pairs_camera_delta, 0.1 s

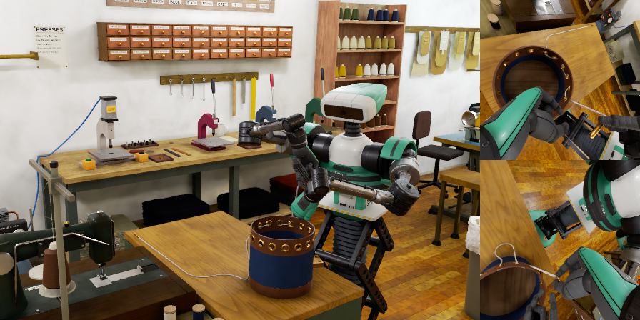R 216 87 1787, -4 95 -29, 51 28 82, 0, tips 15 37 124, 16 57 125, 7 45 63, -10 43 56, -22 42 51. L 222 159 1734, 32 17 93, 71 -70 -12, 7, tips 15 -31 124, 16 -63 125, 6 -44 74, -10 -40 66, -22 -39 59. Base. Camera 1708, 2 -97 -25

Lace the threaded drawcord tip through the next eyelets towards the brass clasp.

R: position x=+5 y=-29 z=-11 rotation rx=-5.6 ry=-0.7 rz=-12.1 thumb thumb_x=+1 thumb_y=+9 thumb_z=-3 index index_x=+1 index_y=-9 index_z=-3 middle middle_x=+0 middle_y=+0 middle_z=+0 ring ring_x=-1 ring_y=+0 ring_z=+1 little little_x=+1 little_y=+0 little_z=+0 | L: position x=+8 y=+2 z=-17 rotation rx=-4.3 ry=-1.7 rz=+2.0 thumb thumb_x=+0 thumb_y=-1 thumb_z=+0 index index_x=+0 index_y=+1 index_z=+0 middle middle_x=+0 middle_y=+0 middle_z=+0 ring ring_x=+0 ring_y=+0 ring_z=+0 little little_x=+0 little_y=+0 little_z=+0 | base forward=+0 left=+0 turn_left=+0.0
